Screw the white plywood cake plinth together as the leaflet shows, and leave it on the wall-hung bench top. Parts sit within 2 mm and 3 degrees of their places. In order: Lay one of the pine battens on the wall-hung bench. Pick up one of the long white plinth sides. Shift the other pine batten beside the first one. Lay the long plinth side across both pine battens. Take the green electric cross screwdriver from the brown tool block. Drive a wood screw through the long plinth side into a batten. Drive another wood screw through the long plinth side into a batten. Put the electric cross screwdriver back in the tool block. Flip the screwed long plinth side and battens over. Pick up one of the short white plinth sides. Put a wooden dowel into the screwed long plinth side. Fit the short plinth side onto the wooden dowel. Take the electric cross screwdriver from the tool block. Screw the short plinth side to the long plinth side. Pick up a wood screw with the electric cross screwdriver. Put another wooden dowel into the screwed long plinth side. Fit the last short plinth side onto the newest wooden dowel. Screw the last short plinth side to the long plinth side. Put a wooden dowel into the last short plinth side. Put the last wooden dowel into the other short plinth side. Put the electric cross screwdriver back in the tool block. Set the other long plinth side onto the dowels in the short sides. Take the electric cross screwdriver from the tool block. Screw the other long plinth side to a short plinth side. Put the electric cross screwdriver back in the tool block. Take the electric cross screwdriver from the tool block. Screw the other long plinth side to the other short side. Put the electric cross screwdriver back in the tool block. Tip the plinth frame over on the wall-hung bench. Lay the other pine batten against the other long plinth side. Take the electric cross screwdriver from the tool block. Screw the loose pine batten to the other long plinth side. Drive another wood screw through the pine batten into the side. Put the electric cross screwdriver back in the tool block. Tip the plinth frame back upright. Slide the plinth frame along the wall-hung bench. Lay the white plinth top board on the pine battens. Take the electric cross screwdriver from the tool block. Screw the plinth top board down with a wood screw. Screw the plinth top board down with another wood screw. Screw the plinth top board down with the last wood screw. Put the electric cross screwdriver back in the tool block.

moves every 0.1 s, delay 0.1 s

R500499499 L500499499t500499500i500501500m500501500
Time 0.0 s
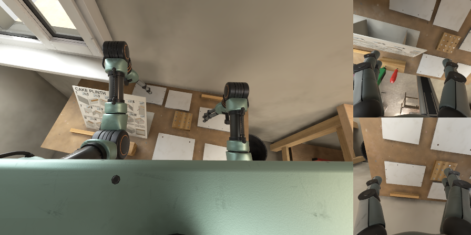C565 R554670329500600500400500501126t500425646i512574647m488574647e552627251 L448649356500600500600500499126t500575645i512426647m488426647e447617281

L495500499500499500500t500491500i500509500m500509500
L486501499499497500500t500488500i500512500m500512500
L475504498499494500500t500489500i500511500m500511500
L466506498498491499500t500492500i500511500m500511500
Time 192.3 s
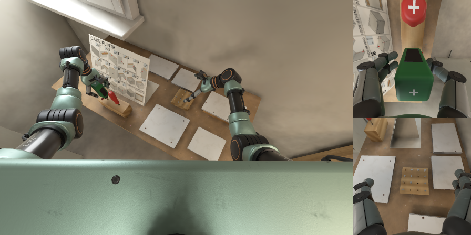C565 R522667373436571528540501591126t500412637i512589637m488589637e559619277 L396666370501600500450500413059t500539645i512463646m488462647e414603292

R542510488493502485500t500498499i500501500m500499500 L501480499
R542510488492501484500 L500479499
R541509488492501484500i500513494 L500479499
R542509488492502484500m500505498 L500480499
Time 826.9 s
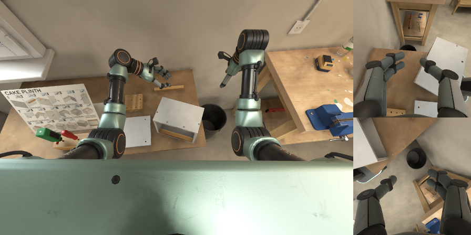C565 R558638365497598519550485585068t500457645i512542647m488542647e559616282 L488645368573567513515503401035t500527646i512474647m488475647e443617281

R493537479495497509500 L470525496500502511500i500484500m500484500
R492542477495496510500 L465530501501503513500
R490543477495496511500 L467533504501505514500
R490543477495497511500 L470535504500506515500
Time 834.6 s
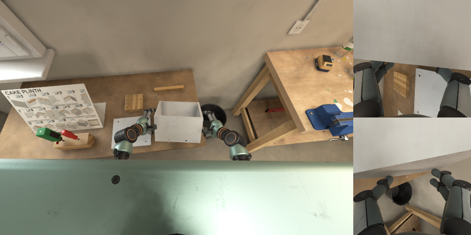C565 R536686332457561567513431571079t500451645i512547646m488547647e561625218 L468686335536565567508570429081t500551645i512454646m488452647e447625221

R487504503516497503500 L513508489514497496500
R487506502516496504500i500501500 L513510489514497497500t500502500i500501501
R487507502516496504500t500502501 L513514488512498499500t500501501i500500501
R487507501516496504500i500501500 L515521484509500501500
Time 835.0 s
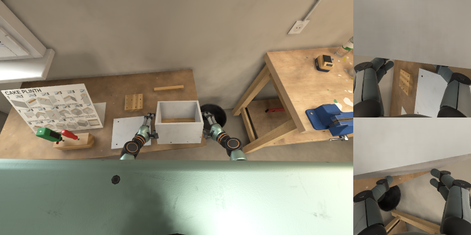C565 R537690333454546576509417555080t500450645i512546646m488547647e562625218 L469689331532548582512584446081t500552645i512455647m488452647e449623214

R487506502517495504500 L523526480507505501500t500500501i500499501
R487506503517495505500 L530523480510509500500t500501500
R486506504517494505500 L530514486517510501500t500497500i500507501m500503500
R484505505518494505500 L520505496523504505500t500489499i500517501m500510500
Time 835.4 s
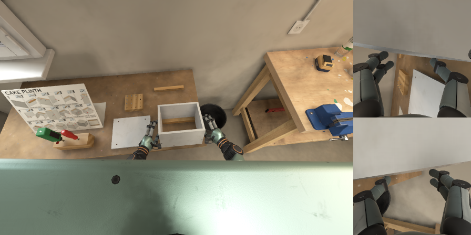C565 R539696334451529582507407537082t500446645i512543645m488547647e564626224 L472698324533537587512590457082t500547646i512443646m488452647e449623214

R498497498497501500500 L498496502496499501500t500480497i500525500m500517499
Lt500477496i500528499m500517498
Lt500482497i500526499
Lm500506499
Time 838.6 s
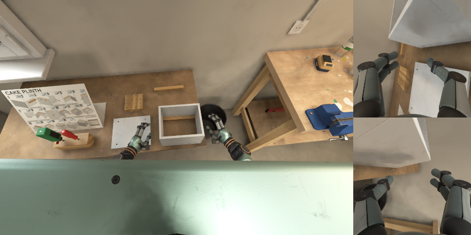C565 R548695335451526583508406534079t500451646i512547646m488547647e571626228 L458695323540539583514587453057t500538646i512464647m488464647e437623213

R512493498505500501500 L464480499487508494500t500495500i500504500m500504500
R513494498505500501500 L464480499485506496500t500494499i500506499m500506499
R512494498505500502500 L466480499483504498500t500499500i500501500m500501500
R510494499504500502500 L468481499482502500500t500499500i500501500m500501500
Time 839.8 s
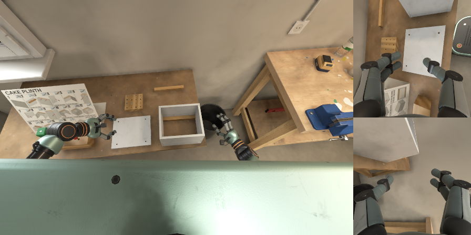C565 R557690334450514585512403523079t500451646i512547646m488547647e577625229 L417673321536584542515539409045t500532645i512469646m488469647e383600222

L473484498493487512500
L474485497496487511500
L477486497498488510500
L481488498500490508500
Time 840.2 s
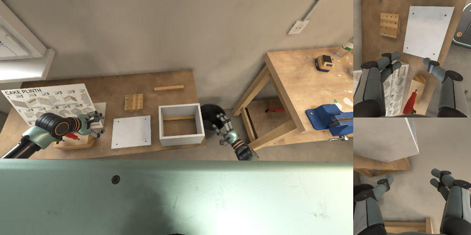C565 R557690334450514585512403523079t500451646i512547646m488547647e577625229 L404666320512591539526535410045t500532645i512469646m488469647e372587226

L485490498501491506500
L489492498501493504500
L493494499501496503500
L496497499501498502500
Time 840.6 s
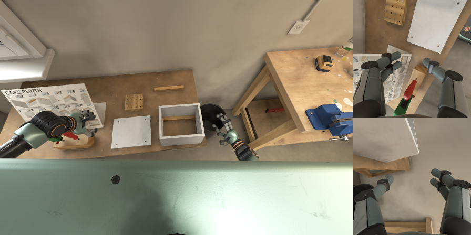C565 R557690334450514585512403523079t500451646i512547646m488547647e577625229 L398663320501591541533538414045t500532645i512469646m488469647e368580229

L499498499
hold
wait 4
R502499499
hold
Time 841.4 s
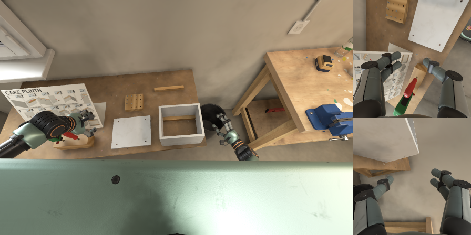C565 R557690334450514585512403523079t500451646i512547646m488547647e577625229 L398663320500591541533539414045t500532645i512469646m488469647e368579229

hold
hold
B501500498
B506499490
B515497477
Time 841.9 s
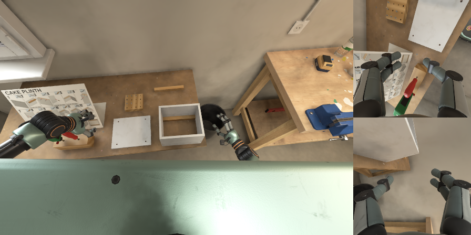C565 R558690334450514585512403523079t500451646i512547646m488547647e577625229 L398663320500591541533539414045t500532645i512469646m488469647e368579229

B525495462
B534493448
B540491439
L502500503 B545489430
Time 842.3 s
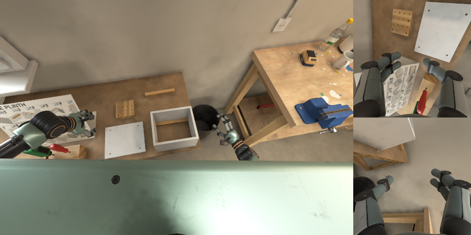C565 R558690335450514585512403523079t500451646i512547646m488547647e578625231 L398662320500591542533539414045t500532645i512469646m488469647e368579231

B548488426
B547489427
B544489431
B540490436
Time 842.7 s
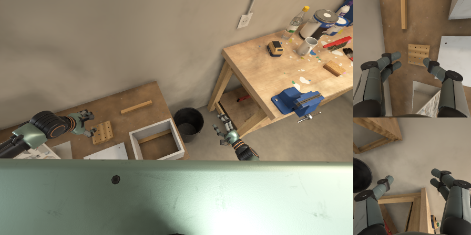C565 R558690333450514585512403523079t500451646i512547646m488547647e578625228 L398663319500591541533538414045t500532645i512469646m488469647e368579233

B534492445
B525495459
B518496472
B508498488
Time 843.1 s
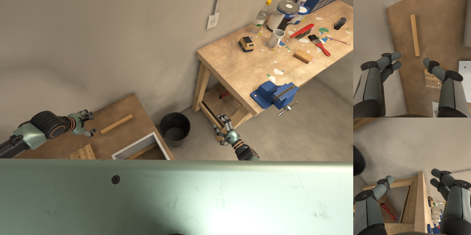C565 R557690333450514585512403523079t500451646i512547646m488547647e577625227 L398663319500591541533538414045t500532645i512469646m488469647e367578227

hold
hold
hold
hold
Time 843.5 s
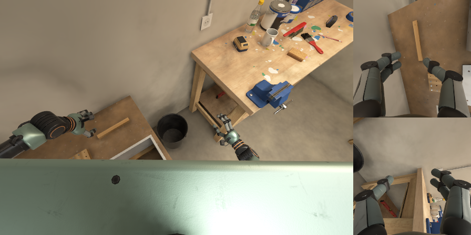C565 R558690333450514585512403523079t500451646i512547646m488547647e577625229 L398663319500591541533539414045t500532645i512469646m488469647e367578229

hold
hold
hold
hold
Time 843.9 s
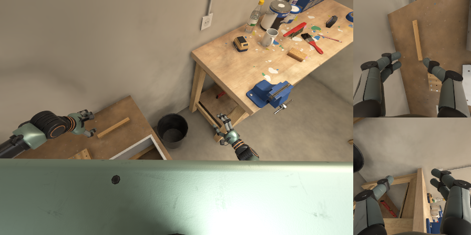C565 R558690334450514585512403523079t500451646i512547646m488547647e577625229 L398663320500591541533539414045t500532645i512469646m488469647e367579228

hold
L498507500498498500500
L495517503495496500500
L494527506492495499500
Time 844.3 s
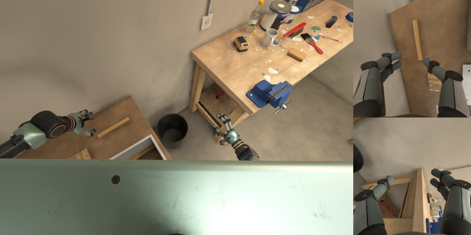C565 R558690334450514585512403523079t500451646i512547646m488547647e577625229 L397664320500592540534538414045t500532645i512469646m488469647e369582228

L492535507489493498500
L490544509487492498500
L490547510486491498500
L491546509486491498500
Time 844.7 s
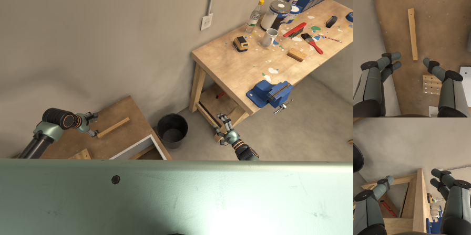C565 R558690334450514585512403523079t500451646i512547646m488547647e577625229 L393679323499597526543523413045t500532645i512469646m488469647e386606231

L491542508487492499500
L491535506489493500500
L493527505492494500500
L495519502494496500500
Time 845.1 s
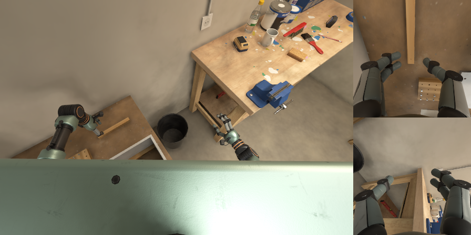C565 R558690334450514585512403523079t500451646i512547646m488547647e577625229 L389699326500600505555504416045t500532645i512469646m488469647e402618250

L497512501496497500500
L498505500
hold
hold
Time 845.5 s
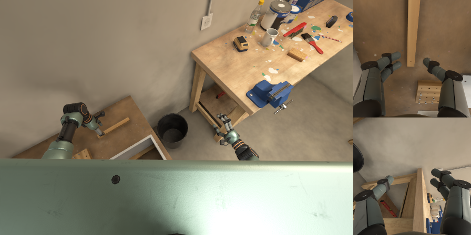C565 R558690334450514585512403523079t500451646i512547646m488547647e577625229 L388704327501600500558499418045t500532645i512469646m488469647e404618254

hold
hold
L500505500
L500512500500501500500
L501519500
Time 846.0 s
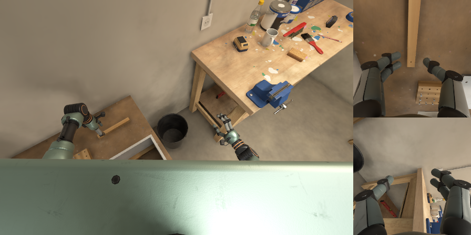C565 R558690334450514585512403523079t500451646i512547646m488547647e577625229 L388706327500600500558499418045t500532645i512469646m488469647e404618255

L500524500
L500523500
L501519500
L500513499
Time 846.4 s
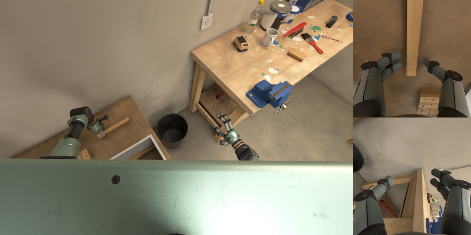C565 R558690334450514585512403523079t500451646i512547646m488547647e577625229 L388715327501600500557499418045t500532645i512469646m488469647e408619260

L501509499
L500504499
hold
hold
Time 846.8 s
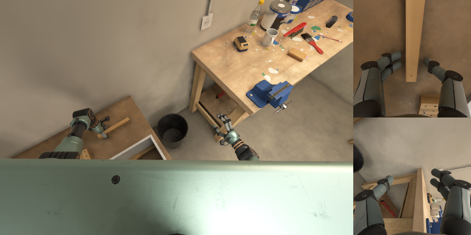C565 R558690334450514585512403523079t500451646i512547646m488547647e577625229 L388719328500600500557500418045t500532645i512469646m488469647e410618264

hold
Lt500496500i500504500m500504500
Lt500495500i500505500m500505500
Lt500495500m500505500
Lt500495500i500505500m500505500
Lt500495500i500504500m500505500
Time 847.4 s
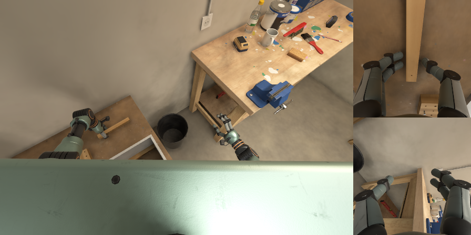C565 R558690334450514585512403523079t500451646i512547646m488547647e577625229 L388719327500600500557500418035t500526645i512474646m488474646e410618264

Lt500495500i500504500m500505500
Lt500495500i500504500m500505500
Lt500495500i500504500m500505500
Lt500495500i500504500m500505500
